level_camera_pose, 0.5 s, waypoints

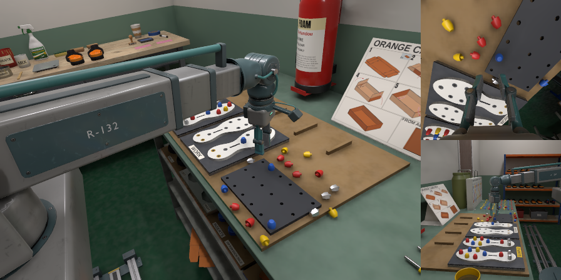R 97 443 632, 1 100 2, -55 2 -84, 32. Base. Camera 525, -7 54 84, 99 12 0
R524611408501600502445502416032 B500500500

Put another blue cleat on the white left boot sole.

R529614399500600500444500417032
